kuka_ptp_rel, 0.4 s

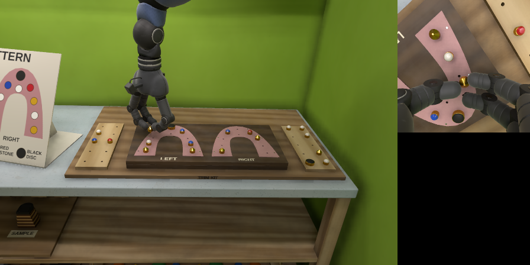R joints 74 21 -104 91 -70 -16 85, 708 -20 66, 1 0 -100, 26 96 1, 4, tips 0 -15 159, 15 14 161, -15 9 159. Torso joints 941. Base. Camera 9 -442 484, 82 33 -47, 39 -92 4

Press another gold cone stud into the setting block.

PTP_REL {A1 -0.52, A2 0.40, A3 -0.20, A4 -0.39, A5 0.62, A6 -0.32, A7 -0.85}
GRIP(0.1)
